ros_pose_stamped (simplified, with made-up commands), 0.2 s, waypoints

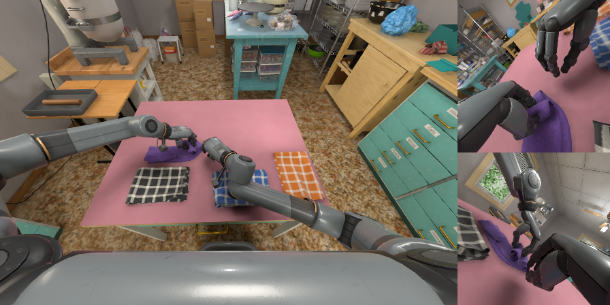R 496 87 174, 42 31 -85, 66 53 52, 6, tips 17 35 123, 25 59 125, 6 58 125, -14 59 121. L 551 185 143, 2 -3 -100, -67 75 -3, 7, tips 18 -42 119, 25 -64 123, 6 -67 123, -14 -67 121. Base. Head 0 54. Camera 123 0 695, 58 0 -81, 0 -100 0
right_pose: {position: {x: 0.4956, y: 0.0871, z: 0.1736}, orientation: {x: 0.418, y: 0.867, z: 0.241, w: 0.126}}
right_gripper: {position: 0.0065}
right_thumb: {thumb_x: 0.0172, thumb_y: 0.0354, thumb_z: 0.1232}
right_index: {index_x: 0.0245, index_y: 0.0585, index_z: 0.1248}
right_middle: {middle_x: 0.0056, middle_y: 0.0583, middle_z: 0.1245}
right_ring: {ring_x: -0.0136, ring_y: 0.0588, ring_z: 0.1213}
left_pose: {position: {x: 0.5511, y: 0.1848, z: 0.1428}, orientation: {x: -0.356, y: 0.934, z: -0.015, w: 0.002}}
left_gripper: {position: 0.0075}
left_thumb: {thumb_x: 0.0184, thumb_y: -0.0417, thumb_z: 0.1189}
left_index: {index_x: 0.0251, index_y: -0.0641, index_z: 0.1230}
left_middle: {middle_x: 0.0056, middle_y: -0.0672, middle_z: 0.1228}
left_ring: {ring_x: -0.0144, ring_y: -0.0671, ring_z: 0.1209}
base: {forward: 0.0000, left: 0.0000, turn_left: 0.000}
head: {pan: -0.001, tilt: 0.949}

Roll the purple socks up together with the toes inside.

right_pose: {position: {x: 0.4956, y: 0.0866, z: 0.1736}, orientation: {x: 0.418, y: 0.867, z: 0.241, w: 0.126}}
right_gripper: {position: 0.0072}
right_thumb: {thumb_x: 0.0173, thumb_y: 0.0353, thumb_z: 0.1232}
right_index: {index_x: 0.0242, index_y: 0.0578, index_z: 0.1251}
right_middle: {middle_x: 0.0056, middle_y: 0.0585, middle_z: 0.1246}
right_ring: {ring_x: -0.0140, ring_y: 0.0590, ring_z: 0.1213}
left_pose: {position: {x: 0.5512, y: 0.1839, z: 0.1426}, orientation: {x: -0.356, y: 0.934, z: -0.010, w: 0.000}}
left_gripper: {position: 0.0000}
left_thumb: {thumb_x: 0.0184, thumb_y: -0.0492, thumb_z: 0.1179}
left_index: {index_x: 0.0240, index_y: -0.0552, index_z: 0.1221}
left_middle: {middle_x: 0.0056, middle_y: -0.0611, middle_z: 0.1227}
left_ring: {ring_x: -0.0141, ring_y: -0.0617, ring_z: 0.1209}
base: {forward: 0.0001, left: 0.0000, turn_left: -0.001}
head: {pan: -0.001, tilt: 0.946}
